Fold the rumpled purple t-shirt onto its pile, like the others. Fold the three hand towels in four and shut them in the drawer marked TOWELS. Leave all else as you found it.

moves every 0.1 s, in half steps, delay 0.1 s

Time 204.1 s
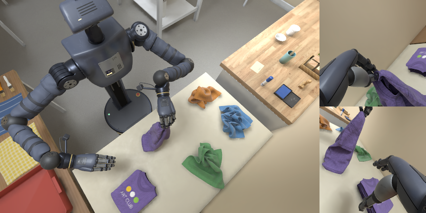C567 R436701263543590499590457499096t515488623i521606624m504606625r487607622l472604602e328679304 L511672301509584447487554583000t516458624i521444626m504446626r487453621l473451609e547689399

L521438494484500497500
L519438495484500497500
L521438496484500497500
L521438496484500497500
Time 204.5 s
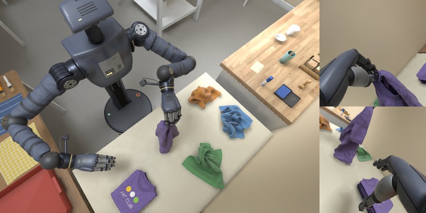C567 R436701263543590499590457499096t515488623i521606624m504606625r487607622l472604602e328679304 L515659299510578438488563577000t516458624i521444626m504446626r487453621l473451609e549684399

L518440497486500499500
L515444497487500497500
L514448499488500498500
L511458499490500500500
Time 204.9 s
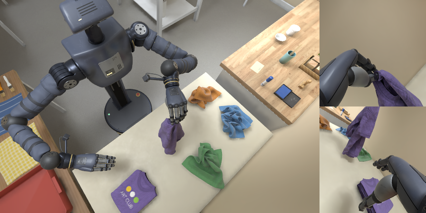C567 R436701263543590499590457499096t515488623i521606624m504606625r487607622l472604602e328679304 L519646298511570430489571570000t516457624i521444627m504446626r487453621l473451609e550680398

L508472499493500499500
L504486501
hold
hold
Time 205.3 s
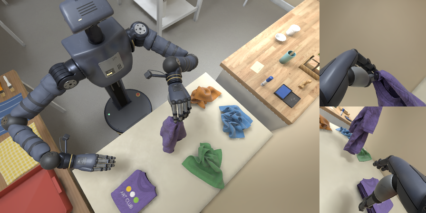C567 R436701263543590499590457499096t515488623i521606624m504606625r487607622l472604602e328679304 L521639298511567426489575566000t516457624i521444627m504446626r487453621l473451609e550678398

hold
hold
hold
hold
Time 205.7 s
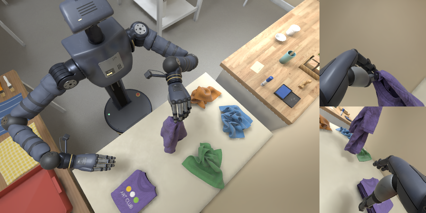C567 R436701263543590499590457499096t515488623i521606624m504606625r487607622l472604602e328679304 L521639298511567426489575566000t516457624i521444627m504446626r487453621l473451609e550678398

hold
hold
hold
hold
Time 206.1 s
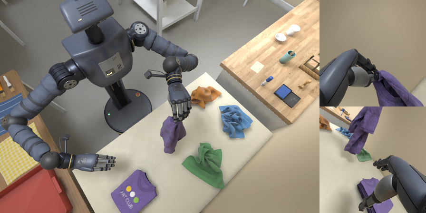C567 R436701263543590499590457499096t515488623i521606624m504606625r487607622l472604602e328679304 L521639298511567426489575566000t516457624i521444627m504446626r487453621l473451609e550678398

hold
hold
hold
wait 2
R510494500504506495500t500507501i500493501m500492500r500493500l500495503 L501496496500496500500
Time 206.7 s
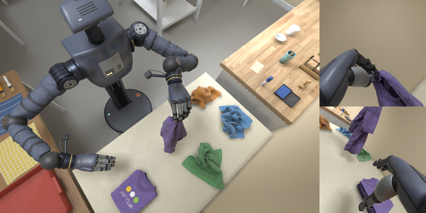C567 R436701263543590499590457499096t515488623i521606624m504606625r487607622l472604602e328679304 L521639298511567426489575566000t516457624i521444627m504446626r487453621l473451609e550678398

R520488501509510492500t500512501i500488501m500488500r500488500l500491505 L505496491500492500500
R528482500513514487500t500512501i500487501m500488500r500488500l501491504 L506494487502490501500
R534478499515518484500t500512500i500489500m500488500r500488500l501490504 L508494484503488500500
R537480502517520483500t500512500i500489500m500488500r500488500l500492503 L508494484503486500500
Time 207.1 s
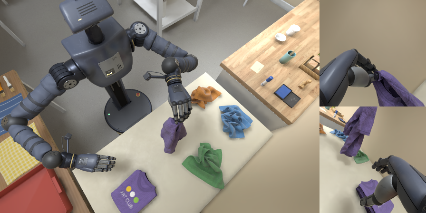C567 R440699263548588502588453490080t515499624i521594626m504595625r488596622l472596607e329679303 L522638296514567427486574566000t516457624i521444627m504446626r487453621l473451609e549677395

R537480502517522483500t500512500i500489500m500488500r500488500l500490502 L508494484502486501500
R537480502517522483500t500504500i500499500m500499500r500494500l500494501 L508494484502486501500
R536480503517520483500t501515499i500494500m500497500r500495500l500494500 L508494484503488500500
R536480503517520483500t500503500i500496500m500496500 L507494485503488500500
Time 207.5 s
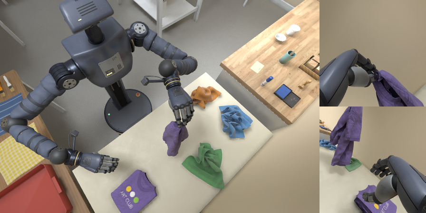C567 R448694263559581504578445470056t515512624i521582626m504583625r488582622l473584610e330678302 L524637292522568430479573565000t516457624i521444627m504446626r487453621l473451609e547675390

R536482503517522483500t500501500 L507494485502486501500
R535482508517520483500t500507499i500495499m500497499 L507494485502486501500
R535482511517518483500t500499500i500500499m500499500 L505496484503486500500
R536482509517520483500i500501500e533588504 L505496484503488500500
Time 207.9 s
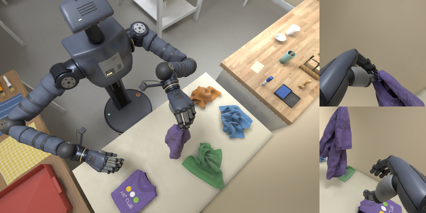C567 R456690264569572504565441452045t515518624i521577625m504579625r488579622l472581610e332675299 L526636289528570434472572564000t516457624i521444627m504446626r487453621l473451609e545672385

R535482505517522483500 L507494485502488501500e493484484
R533482507517522483500 L507496485502486501500e491482482
R532484508518522484500 L507498485503486500500
R532484508521518484500 L504496485503486500500
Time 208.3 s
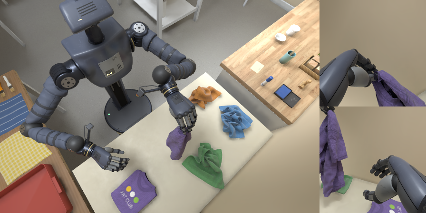C567 R464686266578562501549440436047t515516624i521578625m504579625r488579622l472581610e342697301 L528635285533571438466570562000t516457624i521444627m504446626r487453621l473451609e543669380

R531484510521514484500 L504496485502486501500
R531486510521512484500 L504496485502488501500
R532486511524510483500 L506498487502488501500
R534486512525510482500 L506498487502486501500
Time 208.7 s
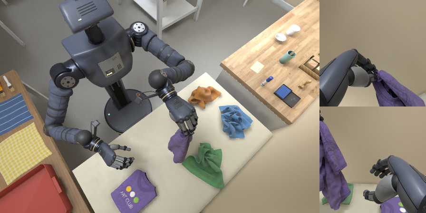C567 R471682268585552501533447422047t515516624i521578625m504579625r488579622l472581610e356714305 L529635282539573443459569560000t516457624i521444627m504446626r487453621l473451609e540666376

R534486512524510483500 L506496487502486501500
R531486513524508483500 L504496485502486501500
R531486513524508483500 L504498485502486501500
R533488514524510483500 L503498487502486501500
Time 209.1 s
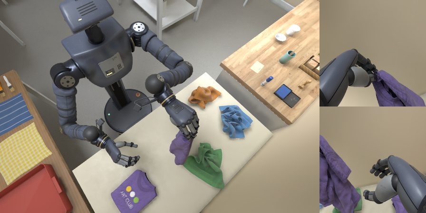C567 R480678271592538504520461410047t515516624i521578625m504579625r488579622l472581610e376725311 L531634279544574449451567556000t516457624i521444627m504446626r487453621l473451609e535662370

R533488514524510483500 L503496487500486500500
R531488515524508483500 L503498487502488501500
R530490514524508483500 L503498487502488501500
R530490514525510482500e566518536 L503498487500486503500
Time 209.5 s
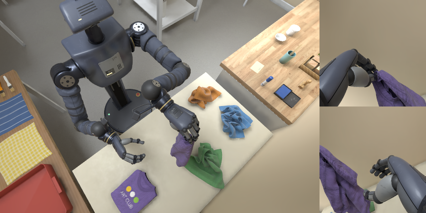C567 R486675273596527504511474404047t515516624i521578625m504579625r488579622l472581610e387730317 L531634276548575454446566552000t516457624i521444627m504445626r487453621l473451609e532660367

R530490517524510483500e555512527 L502498488500486503500
R527490517523508485500e540504517 L502498488502488501500
R524492515520508485500e528500510 L502498491503490500500
R518494512516506490500e521498506 L501498493500492500500
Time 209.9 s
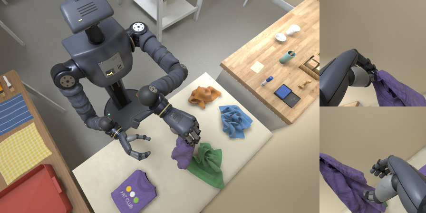C567 R493672277599513500501493400047t515516624i521578625m504579625r488579622l472581610e401732323 L532634274551576460440565547000t515457624i521444627m504445626r487453621l473451609e527657363

R514496509511504493500e515498504 L499498494500494500500
R506496505505502497500
hold
L502500501
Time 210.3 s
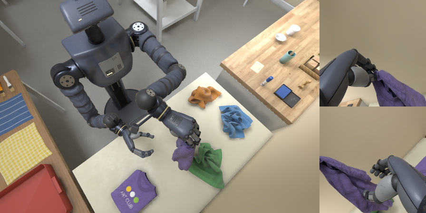C567 R495672278600509498498500400047t515516624i521578625m504579625r488579622l472581610e403732324 L532634273553576462438565545000t515457624i521444627m504445626r487453621l473451609e526656362

R500500500
hold
hold
hold
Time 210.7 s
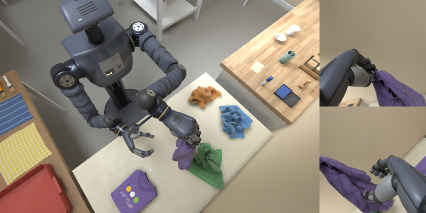C567 R495672278600509498498500400047t515516624i521578625m504579625r488579622l472581610e403732324 L533634273553576462438565545000t515457624i521444627m504445626r487453621l473451609e526656362

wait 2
R510498510500504500500e507498498
R522496521500510500500e517496498
R534494528500516500500e535496505
R542496531500520500500e548494514
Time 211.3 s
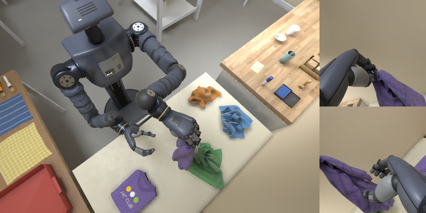C567 R498671280599509495495500400047t515516624i521578625m504579625r488579622l472581610e404731324 L532634273553576462438565545000t515457624i521444627m504445626r487453621l473451609e526656362

R545494534500522500500e554492516
R547494534500524500500e555486514
R547494531500526500500e558482511
R547496528500528500500e559478507
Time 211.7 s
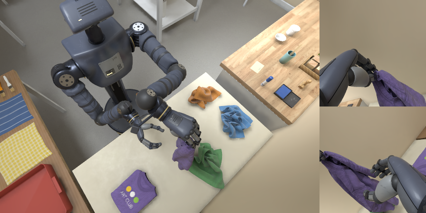C567 R507670286597509479479500402047t515516624i521578625m504579625r488579622l472581610e416729327 L533634273553576462438565545000t515457624i521444627m504445626r487453621l473451609e526656362

R548496524500526500500e557474500
R549496516498522499500e552470491
R549498504500514500500e540466476
R547500490500506500500e529464467
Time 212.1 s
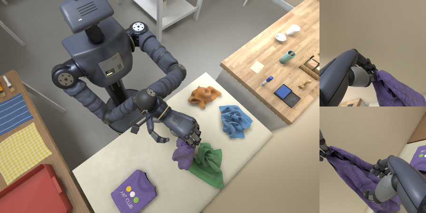C567 R517669290592508461460500408047t515516624i521578625m504579625r488579622l472581610e428724327 L533634273553576462438565545000t515457624i521444627m504445626r487453621l473451609e526656362

R542500480500502500500e520466462
R536502478e516468461
R528502482500502500500e511472468
R519500487e508478478
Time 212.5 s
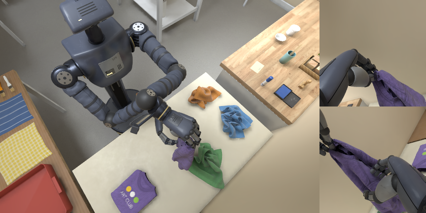C567 R527670287590508458457500410047t515516624i521578625m504579625r488579622l472581610e433716319 L533634273553576462438565545000t515457624i521444627m504445626r487453621l473451609e526656362

R509500495
hold
hold
hold
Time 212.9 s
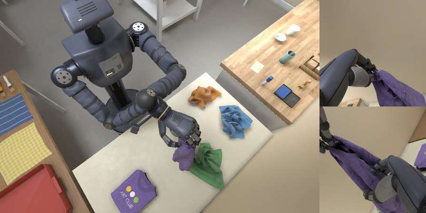C567 R529670285590508457456500410047t515516624i521578625m504579625r488579622l472581610e434714317 L533634273553576462438565545000t515457624i521444627m504445626r487453621l473451609e526656362

hold
hold
hold
hold
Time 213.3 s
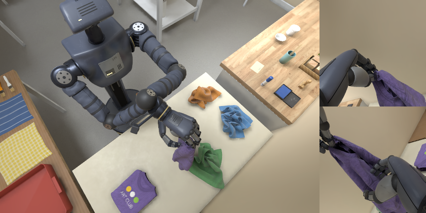C567 R529670285590508457457500410047t515516624i521578625m504579625r488579622l472581610e434714317 L533634273552576462438565545000t515457624i521444627m504445626r487453621l473451609e526656362

hold
R501500498t500505500i500495500m500495500r500495500l500496500e501494493
R504500498e500488484
R505500497i500495500m500495500r500495500e501486483
R504500498t500504500i500495500m500495500r500495500l500496500e501488486
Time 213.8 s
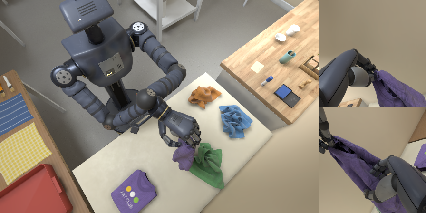C567 R530670285590508457456500410040t515519624i521574625m504575625r488575622l472578610e434712315 L533634273553576462438565545000t515457624i521444627m504445626r487453621l473451609e526656362

Rt500504500i500495500m500495500r500495500
Ri500495500m500495500r500495500l500496500
R500500500t500504500i500495500m500495500r500495500l500496500
Rt499504500i500495500m500495500r500495500l500495500
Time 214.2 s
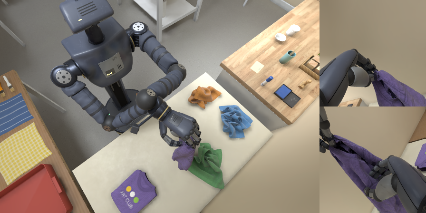C567 R530670285590508457456500410030t516523624i521568625m504569625r488569622l472574610e434711313 L533634273553576462438565545000t515457624i521444627m504445626r487453621l473451609e526656362

R500500500t499504500i500495500m500495500r500495500l500495500
Rt500504500i500495500m500495500r500495500l500495500
Rt500505500i500494500m500495500r500495500l500494500
Rt500505500i500494500m500495500r500495500l500494500
